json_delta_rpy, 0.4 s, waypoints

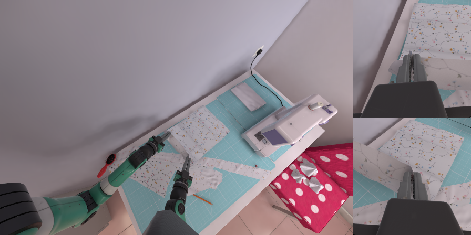R 299 -6 192, 78 23 -58, 24 -97 -6, 4. L 344 171 195, 77 -3 -63, -2 -100 3, 4. Base. Camera 244 34 891, 29 22 -93, 61 -79 0

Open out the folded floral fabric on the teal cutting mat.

{"right": {"position": {"x": -70.3, "y": 18.3, "z": -105.1}, "rotation": {"roll": -2.0, "pitch": 4.0, "yaw": 1.3}, "grip": 0.07}, "left": {"position": {"x": -71.7, "y": 20.2, "z": -105.7}, "rotation": {"roll": 1.2, "pitch": 6.9, "yaw": 1.0}, "grip": 0.07}}
